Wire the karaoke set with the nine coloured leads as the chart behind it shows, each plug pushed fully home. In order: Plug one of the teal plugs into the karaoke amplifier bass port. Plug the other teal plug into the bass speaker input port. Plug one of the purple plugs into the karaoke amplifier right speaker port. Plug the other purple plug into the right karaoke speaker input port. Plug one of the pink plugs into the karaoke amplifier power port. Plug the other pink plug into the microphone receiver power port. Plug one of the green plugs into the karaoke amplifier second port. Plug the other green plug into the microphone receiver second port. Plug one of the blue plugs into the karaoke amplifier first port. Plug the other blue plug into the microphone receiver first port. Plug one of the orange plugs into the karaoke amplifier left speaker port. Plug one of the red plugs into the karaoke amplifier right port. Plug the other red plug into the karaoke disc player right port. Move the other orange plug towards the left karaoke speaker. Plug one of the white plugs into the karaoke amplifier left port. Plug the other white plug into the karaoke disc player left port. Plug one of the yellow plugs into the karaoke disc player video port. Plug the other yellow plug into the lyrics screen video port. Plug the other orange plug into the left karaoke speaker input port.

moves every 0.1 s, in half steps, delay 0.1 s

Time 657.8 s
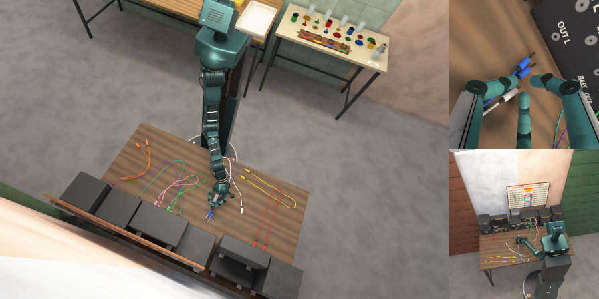C562 R522834337467564431408462509023t500481652i517510652m483510653e514794444

R496502465501498502500
R495504459
R496506460
R495512467
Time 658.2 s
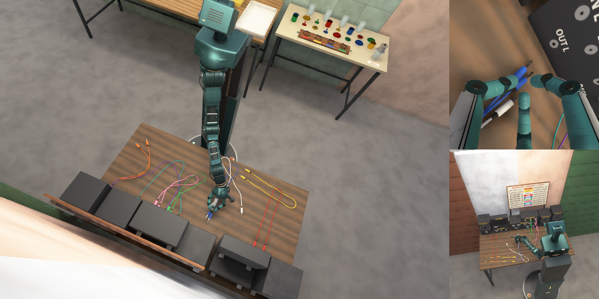C562 R521835330467564431408461508023t500481652i517510652m483510653e514792438

R491518475
R494522485
R497522493
R498524501
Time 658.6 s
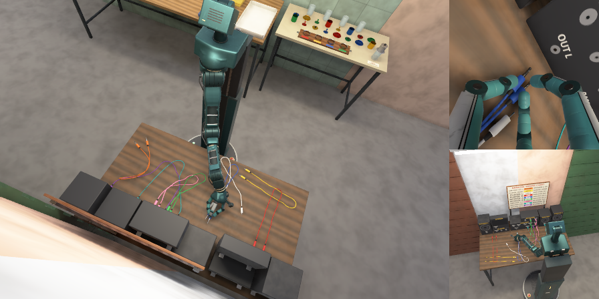C562 R520838325467564430408461508018t500481652i517510652m488507649e514790432

R498522501t500502500i498499500m497502503
R501520502502500499500t500504500i497498500m497502504
R501518502t500504500m496502505
Rt500505500i496498500m496502505
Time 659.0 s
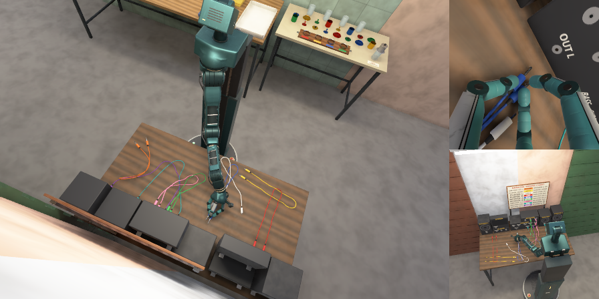C562 R520839325467563430408461508012t500482653i515509652m494504648e514790432

Rt500505500i496498500m497502504
Rt500505500i496498500
Rt500503499i498499499m495503503
Rt500507497i494497497m500500501
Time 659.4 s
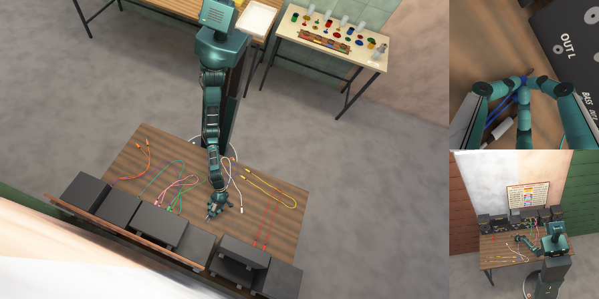C562 R520839325467563430408461508005t500485654i511506652m495503649e514790432

Rt500510495i491495495m505497498
Rt500511495i490494495m506497498
hold
R497508503
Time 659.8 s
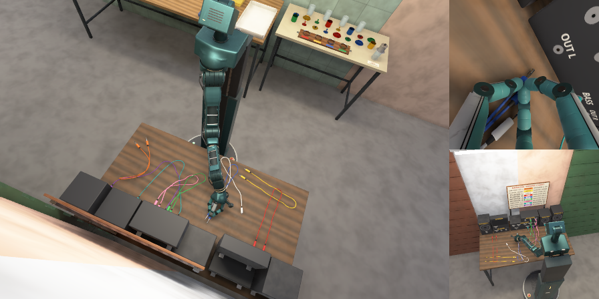C562 R520839325467563430408462508000t500489652i508505651m497502648e514790432

R499502503
R498490501
R498478501
R500466500t500499501i501501501m494503503
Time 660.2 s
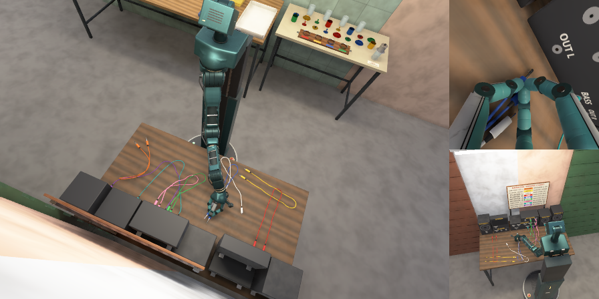C562 R520838325467564431408462508000t500490651i508505651m496502649e514791432

R501464502
R501476502m495503503
hold
hold
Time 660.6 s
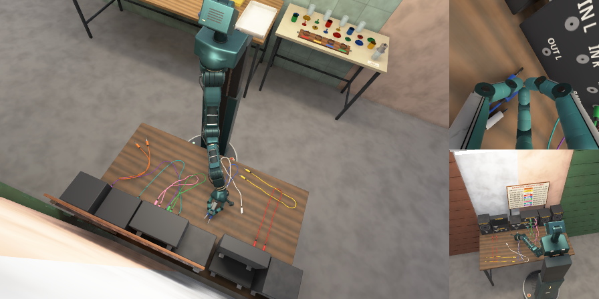C562 R520832326467564431408462508004t500489652i509505652m491505652e514791433

hold
R502500504t500499500i501501500m499501500
R505502522502506499500t500494500i506503500m494503500
R511504541505512498500t500491500i508505500m492505500
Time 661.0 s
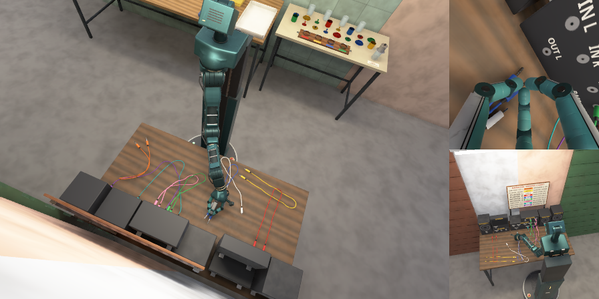C562 R520832327466565432408462509008t500487652i511506652m490506652e515791434

R516506556507516497500
R516506561507516495500
R512504552505514496500
R509502535504512498500
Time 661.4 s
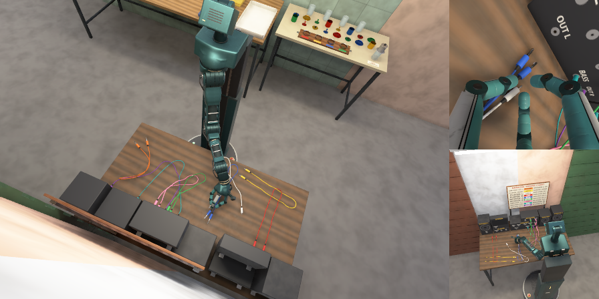C562 R523833338462569438408464517023t500480652i517510652m483510652e515793441

R505502517
hold
hold
hold
R492502486500502500500t500504500i496498500m504498500
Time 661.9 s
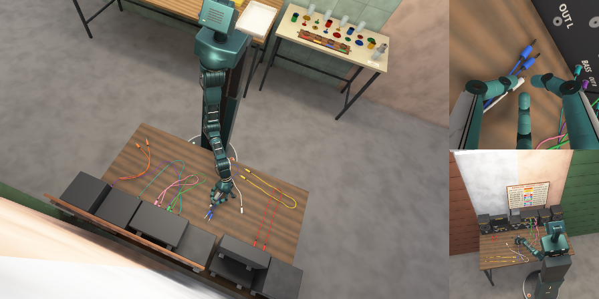C562 R524834342459569440409464520023t500480652i517510652m483510652e515794444

R485506471500504500500t500503499i497498499m504498499
R485508465500506500500t500502500i499500500m501499500
R485506465t500501500i499500500m501499500
R485506465500504500500t500504499i496497498m505497498
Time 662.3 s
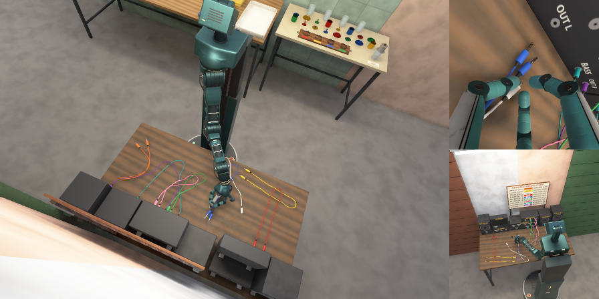C562 R521835337458569442410464522017t500483652i515509652m486508652e516793439

R485508470500504500500t500500501i501500500m501500500
R489512479t500503499i497498499m504498499
R493518488t500499501i501501502m498501502
R498518496m498501501
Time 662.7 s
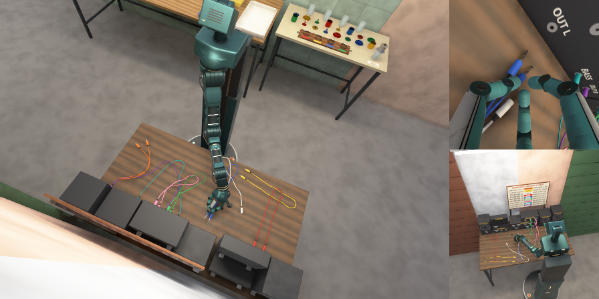C562 R518837331456569443410464525013t500485652i514508651m488507651e516791433

R500510500
R500504500
hold
Rt500498500
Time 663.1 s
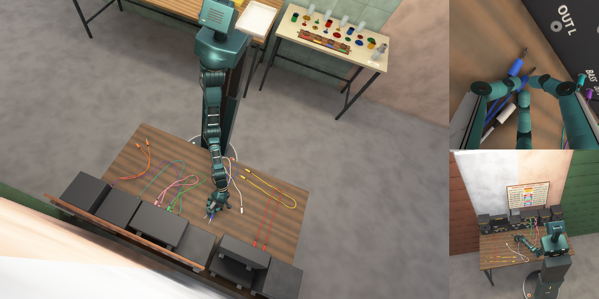C562 R518839330456569443410464525015t500485652i514508653m486508652e516790433

Rt500502500i497498500m502499500
Rt500504500i495497499m504498500
Ri495497500m504498500
Rt500501500i498499499m502499499
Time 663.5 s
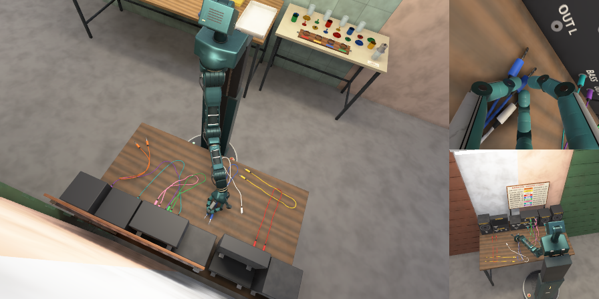C562 R518839330456569443410464524011t500487652i512507653m487507653e516791433

Rt500504498i495497497m506496497
Rt500506497i494496496m508496496
R497500499
R487500501i497498499
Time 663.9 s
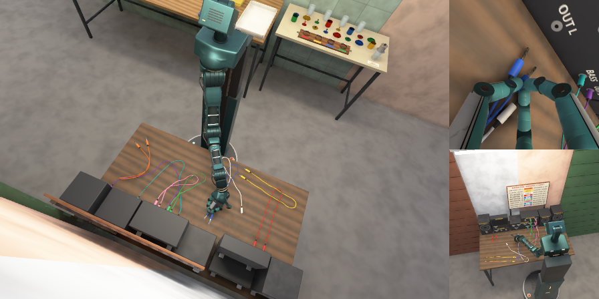C562 R518839330456569443410464524003t500490652i506503650m490506652e516790433

R475502502t500502499i500500501m504498498
R467502504
R467502505
R467502504
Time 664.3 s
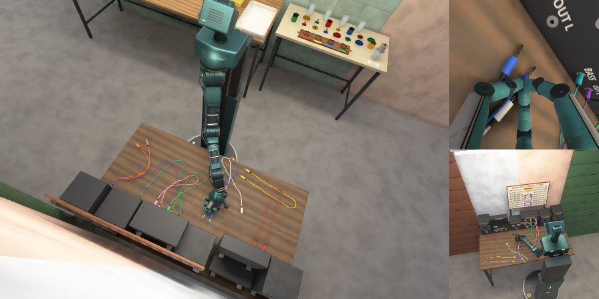C562 R514839330457569443410464524003t500489652i506503651m490506652e514791433

R470500502
R481500502t500501500i502501500m502499499
Rt500497501i505503501m499501500
Rt500495501i507504502m497502501
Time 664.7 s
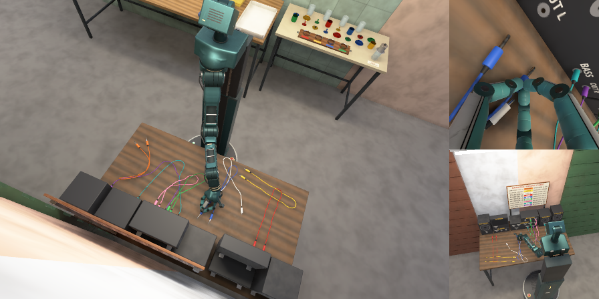C562 R508839331457569443410464524004t500489652i507504651m490506652e512791435

Rm496502501
Rt500495501i504502501
Rt500496500i503502500m498501500
R498490501t500493500i504503500m496502500
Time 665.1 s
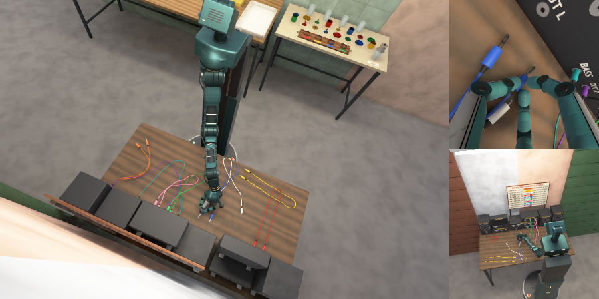C562 R508839331456569443410464524014t500485652i513507653m487508653e512791435

R502478504t500495500
R513478525496502502500t500498500
R523486549493502505500t500501500
R529490562492500506500
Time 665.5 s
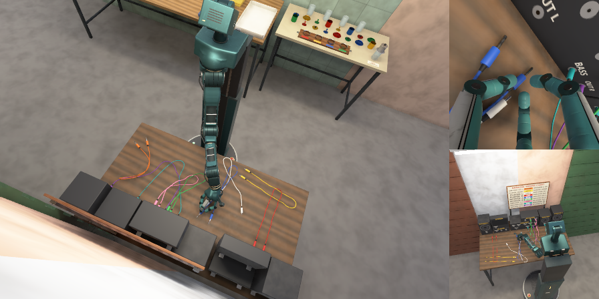C562 R509836333456569442410464525024t500479653i517510653m483510653e513792437

R527488558493500505500
R517492534497500503500
R505498511
R500502500500500500500
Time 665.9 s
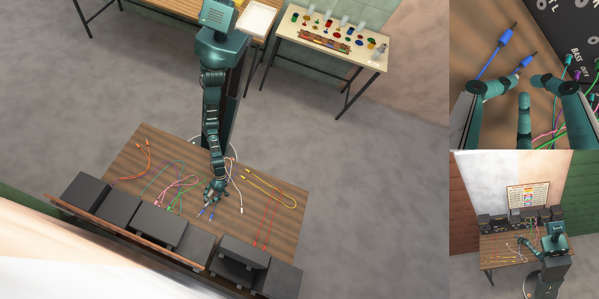C562 R514834344454565439412462527023t500480652i517510653m483510653e513795449

hold
R500500500498500501500
R499500498496502502500
R500500496493504505500
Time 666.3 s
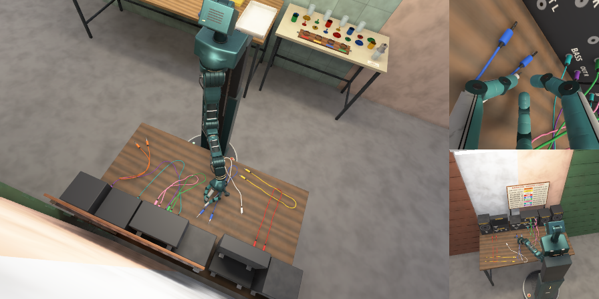C562 R514834344453564439412462527023t500480652i517510653m483510653e513795449

R499500492492506508500
R498502490492506508500
R499502492492504506500
R500502496493502505500
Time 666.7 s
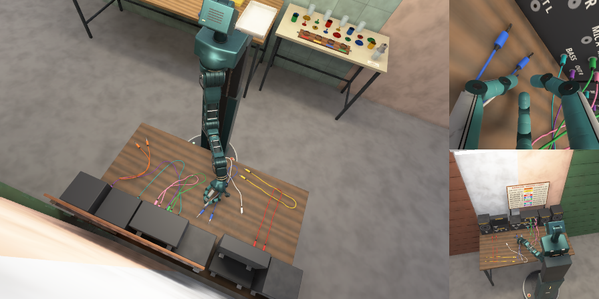C562 R513834343448558438415459533023t500480652i517510653m483510653e514795449

hold
hold
R493500484505500496500
R485502465509502492500
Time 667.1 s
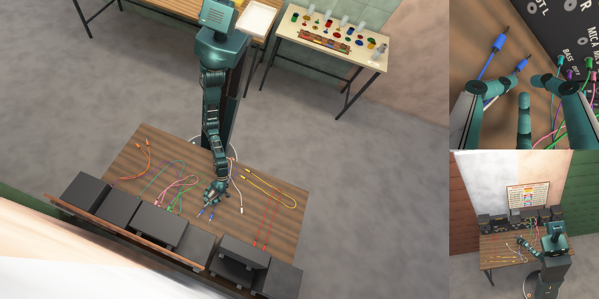C562 R513834342447556437416458534023t500480652i517510653m483510653e514795448

R482502458510502489500
R481504460509500492500
R482512469507500495500
R486518478
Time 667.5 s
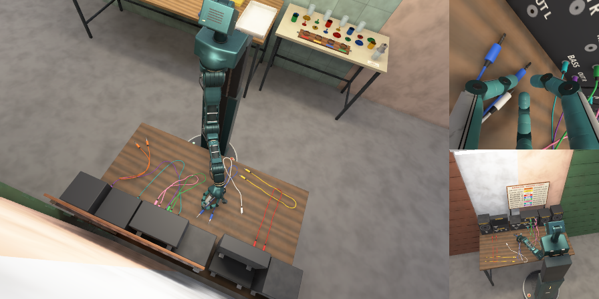C562 R510835334450563441414461532023t500480652i517510653m483510653e514793440

R491522489
R496522495
R499518498
R499510498
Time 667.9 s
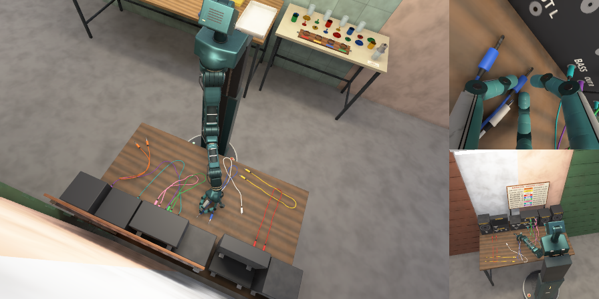C562 R508839331450564442413462532023t500480652i517510653m483510653e514792436

R500506500
hold
hold
Rt500501501i497498500m503498500
Rt500504501i495497500m505497500
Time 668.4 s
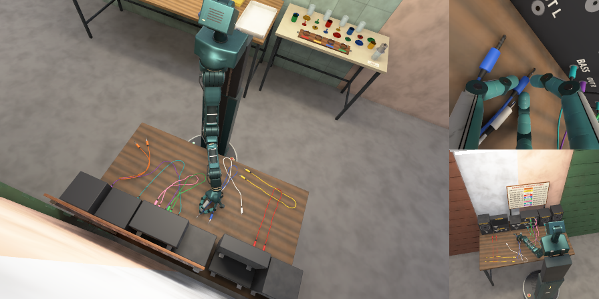C562 R508840331450564442413462532022t500481652i517510653m483510653e514792436

hold
Rt500505500i495497500m505497500
Rt500502499i497498499m504498498
Rt500505497i494497496m508495495
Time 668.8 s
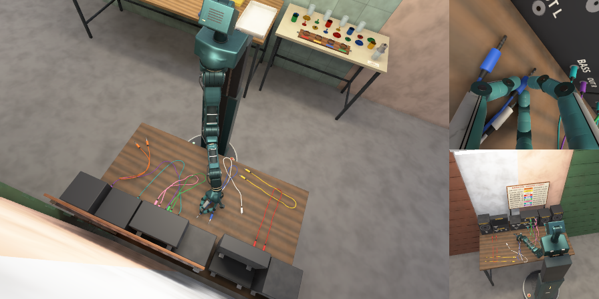C562 R508840331450564442413462532014t500485653i512507653m486508654e514792436

Rt500508495i491495494m512493492
hold
Rm510494494
R501496502t500507497i499500499m509495495
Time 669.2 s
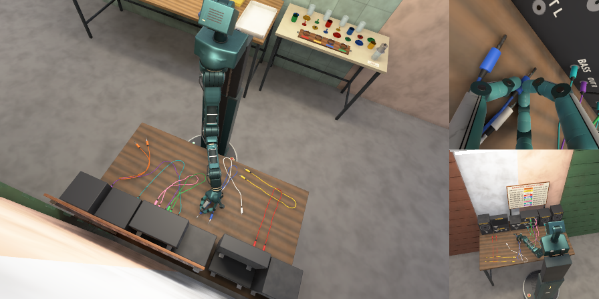C562 R508841331450564442413462532006t500486652i505503648m488507652e514792436

R501490502i498499499m510494495
R500480500i501500500m508495495
R499472498t500505498i502501502m507496497
R499466498
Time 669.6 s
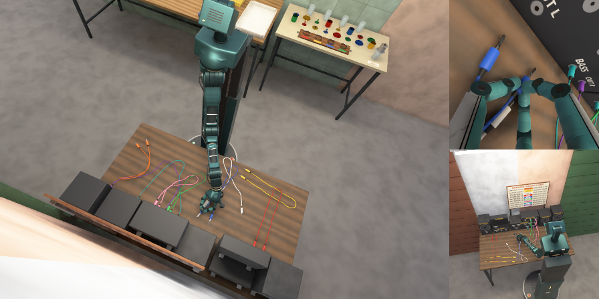C562 R508838331450565442413462532006t500485652i504503648m488507652e514792436

R499464498t500503498i504502502m504497498
R500476500m504497498
hold
Rm504497498
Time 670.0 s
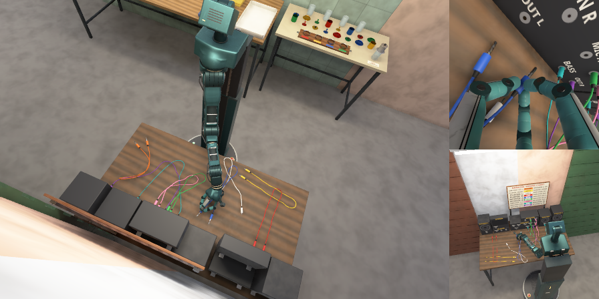C562 R508832331450564442413462532010t500485652i508505650m487507652e514792436

hold
R501500502500502500500
R509502516500510500500
R518504531498518501500
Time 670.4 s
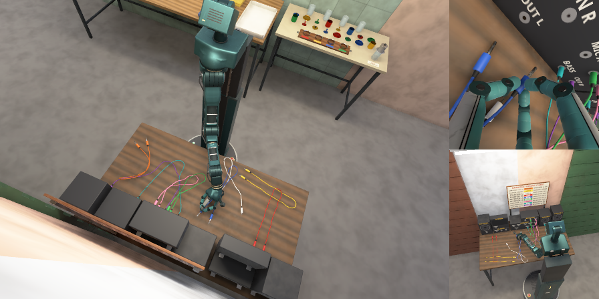C562 R508832331450564442413462533010t500485652i508505650m487507653e514792436

R522508536498520501500
R519512533500518500500
R513516525500512500500
R508518514500506500500
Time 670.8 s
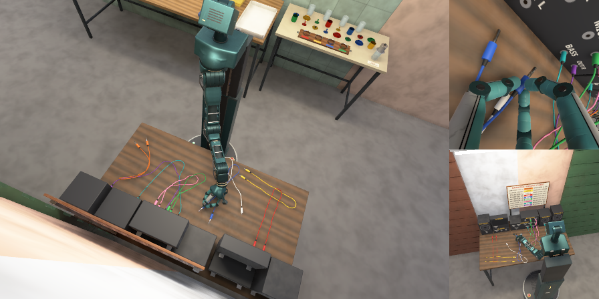C562 R511834338442564449419462544010t500485652i509505650m487507653e516793440

R502516505500504500500
R501514502t500503499m503497498
R500516500t500501500m501499500
R500516500t500499500m499500500
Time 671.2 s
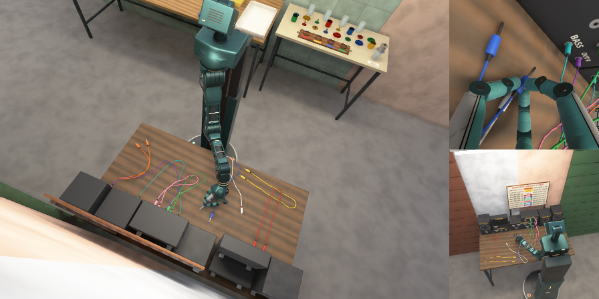C562 R512837340441564451420462547010t500485652i509505650m487507653e516793441

R500510500i501501500
R501504502499500503500
hold
hold
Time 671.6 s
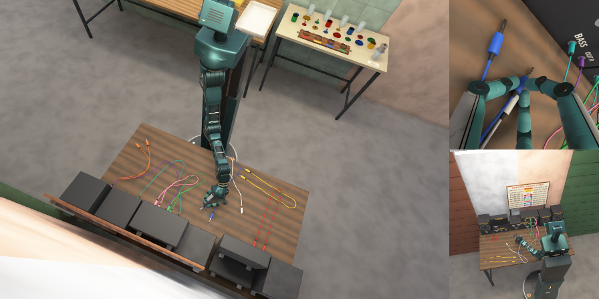C562 R512840340440563451421461547012t500483652i509505650m487508653e516793441

hold
Rt500499500i500500502m504497500
hold
Ri499499502
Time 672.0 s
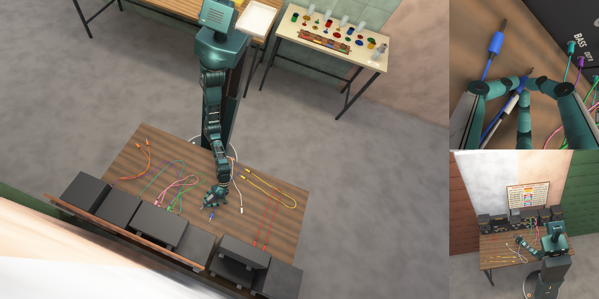C562 R512840340440563451421461547013t500482652i510506651m487507653e516793441

Rt500504499i499499499m503498498
Rt500508497i495497496m506496495
Rt500510496i492495494m509494494
R500498500
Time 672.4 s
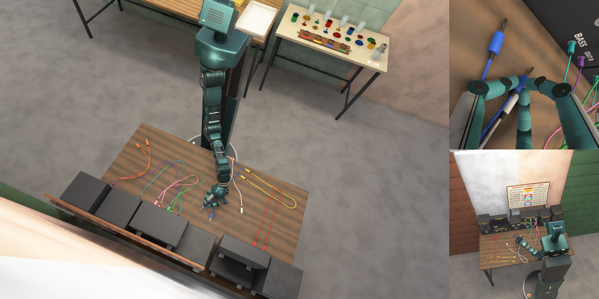C562 R512840340440563451421461547009t500482652i508504651m490506652e516793441

R500492500i497498499m508495496
R500482500t500504499i503501502m505497498
R500474500t500503499i504502502m504498498
R499470498
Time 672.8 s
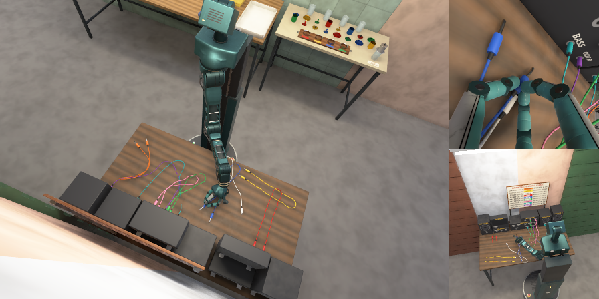C562 R512838341440563451421461547005t500483652i504502648m489506652e516793441

R499470498
R500476500
R500488500
hold
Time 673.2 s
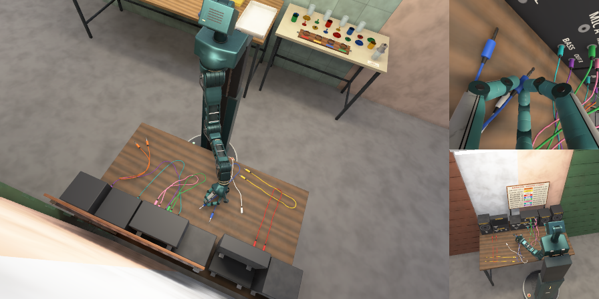C562 R512832340440563451421461547008t500483652i507504650m489506652e516793441

hold
R504498489498490501500
R508496479498482501500
R512496473500476500500
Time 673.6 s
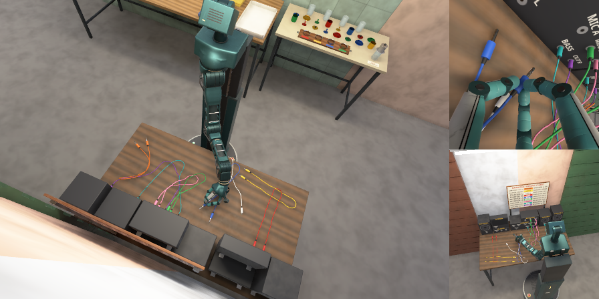C562 R513832339441563449420461545008t500483652i507504650m489506652e516793441

R514496468500470500500
R515496465500468500500
R516498467500470500500
R514502468500470500500
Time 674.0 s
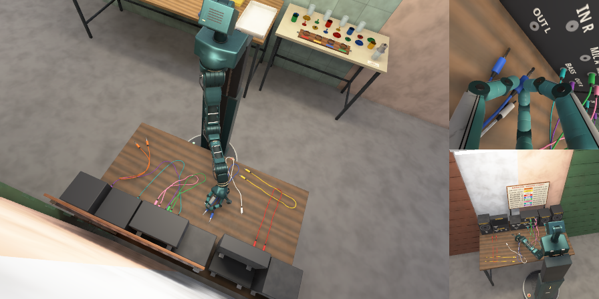C562 R516831332453562438412461528008t500483652i507504650m489506652e515792438

R514506468500470500500
R510510472500474500500
R508516479502480499500
R505518487502488499500
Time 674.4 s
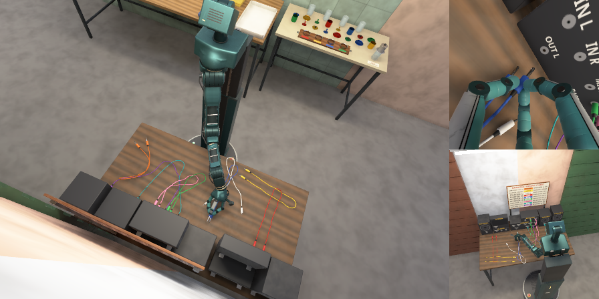C562 R519832326467562429408461509008t500483652i507504650m489506652e514791433

R503520492500494500500
R501516497t500504498m504499498
R500514500t500503498m503499498
R500516500t500501500m501500500
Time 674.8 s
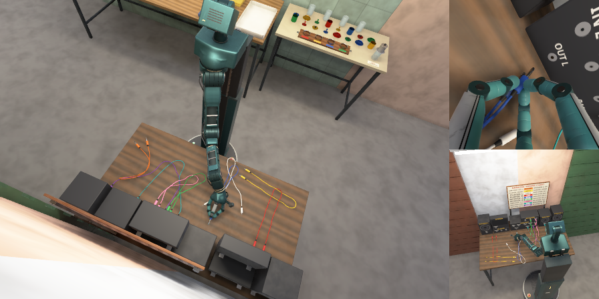C562 R520836323471563428408461503008t500483652i507504650m489506652e514790431

R500518500t500499500m499500500
R499516503t500498500i501501500
Rt500499500
hold
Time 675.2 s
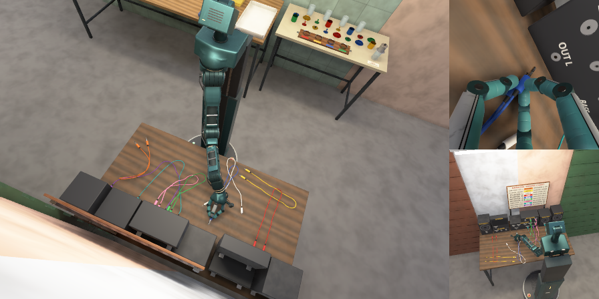C562 R521838323471562427408461503012t500481653i509505650m488507652e514790431

Rt500503500i503502502m502499500
Rt500505500m503498500
Rt500506500
Rt500502499i496498498m503498498
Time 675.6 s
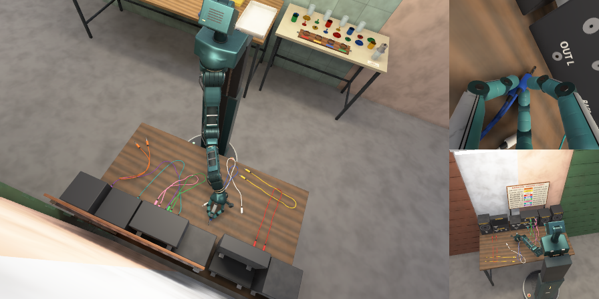C562 R520839323471562427408461503014t500483653i513507652m489506653e514790431

Rt500504497i491495495m507496495
Rt500507495i487492492m511494493
Ri488493493m510495494
R500498500m509496495
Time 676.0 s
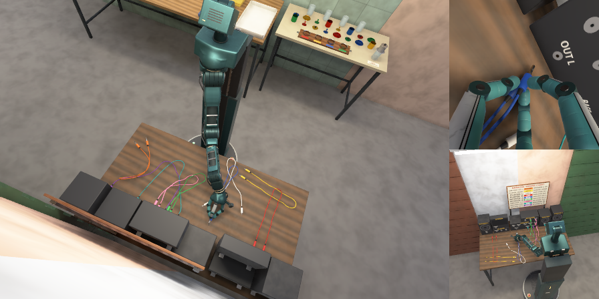C562 R520839323471562427408461503011t500484652i512507652m490506652e514790431

R500490500m509496495
R500480500t500506498i491495496m507497497
R500470500t500505499i493496497m506498498
R500468500t500505498m506498497
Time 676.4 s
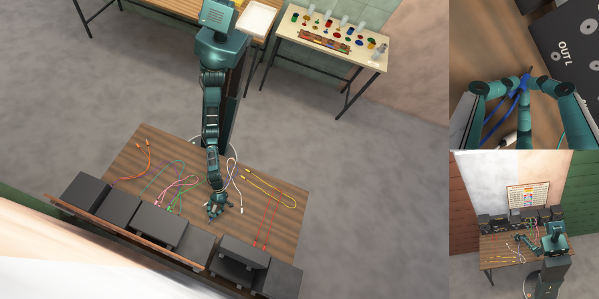C562 R520837323471563428408461503010t500484652i511506651m491505651e514790431

R500472500m506498497
R499482498i493496496m506498497
Rm506499497
Rm506499497
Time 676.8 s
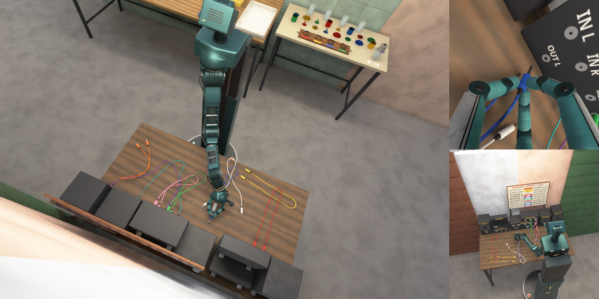C562 R520831324471563428408461503010t500484652i511506652m490506652e514790432

Rm506499497
R503496501t500507497i491495495m508498496
R506476504t500512494i485491490m515494491
R508450508499500503500t500515492i481489487m519492488
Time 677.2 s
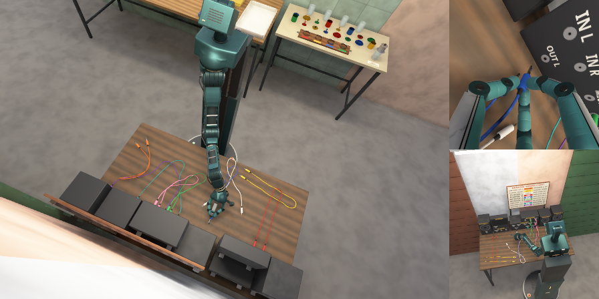C562 R521830324471563428408461503010t500484652i511506651m490505651e514790432

R513422510496500502500i481489487m518492489
R518404512492500501500t500516492i480488486m519492488
R520396511489502500500t500518490i477487483m521490486
R519396509485502500500t500520489i475486481m524489484
